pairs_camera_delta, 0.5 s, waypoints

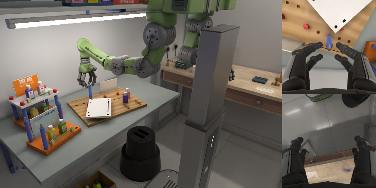R 631 -138 1578, -2 90 43, -60 -36 72, 126, tips 18 -74 147, 18 74 147, -18 74 147, -18 -74 147. L -350 -64 1349, -2 90 43, -60 34 -73, 33, tips 19 25 147, 18 -24 146, -18 -25 146, -18 24 146. Base. Camera 677, 2 -90 -44

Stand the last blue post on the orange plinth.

R: position x=+0 y=+0 z=+0 rotation rx=+0.1 ry=+0.0 rz=+0.0 middle middle_x=+0 middle_y=+0 middle_z=+0 ring ring_x=+0 ring_y=+0 ring_z=+0 | L: position x=-1 y=+38 z=+17 rotation rx=-0.1 ry=+0.5 rz=+0.2 grip=-5 thumb thumb_x=+0 thumb_y=-4 thumb_z=-1 index index_x=+0 index_y=+3 index_z=-1 middle middle_x=+0 middle_y=+3 middle_z=-1 ring ring_x=+0 ring_y=-4 ring_z=-1 | base forward=+0 left=+0 turn_left=+0.0
